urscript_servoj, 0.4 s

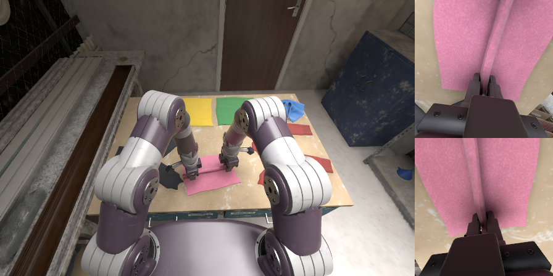R joints -14 38 32 90 0 21 -91, 434 -99 836, 0 0 -100, 97 26 0, 17. L joints -19 43 18 108 0 11 -55, 392 71 835, 0 0 -100, -96 -27 0, 19. Torso joints 730. Base. Head 0 52. Camera 16 0 1599, 62 0 -79, 0 -100 0
servoj([-0.2371, 0.6617, 0.5575, 1.5663, -0.0064, 0.3593, -1.5927]) # right
rq_move(208) # right
servoj([-0.3399, 0.7483, 0.3108, 1.8843, 0.0028, 0.1929, -0.9619]) # left
rq_move(203) # left
set_torso([0.730])
set_base([0.000, 0.000, 0.0000])
set_head([-0.0008, 0.9060])

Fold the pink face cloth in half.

servoj([-0.2369, 0.6671, 0.5589, 1.5631, -0.0059, 0.3560, -1.5934]) # right
rq_move(244) # right
servoj([-0.3384, 0.7590, 0.3142, 1.8780, 0.0051, 0.1857, -0.9660]) # left
rq_move(230) # left
